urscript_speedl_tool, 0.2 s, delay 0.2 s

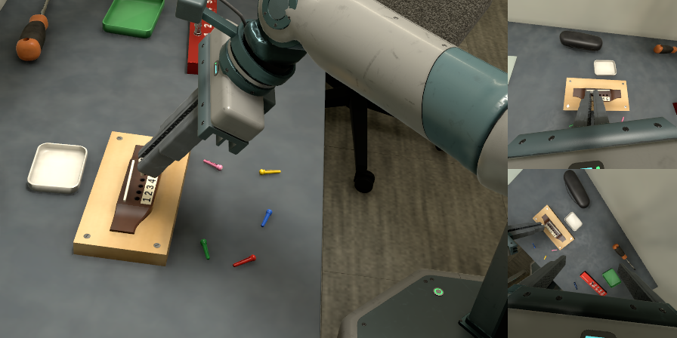R -152 390 936, 0 100 0, -65 0 76, 128. L -45 585 716, -52 84 14, -6 -19 98, 7. Camera 669, 7 63 77, 99 -11 0

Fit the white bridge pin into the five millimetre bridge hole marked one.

speedl(in_tool([0.000, 0.000, 0.000, 0.00, 0.00, 0.00]), a=5) # right
rq_move(0) # right
speedl(in_tool([-0.024, -0.001, 0.032, 0.03, 0.00, 0.02]), a=5) # left
rq_move(241) # left
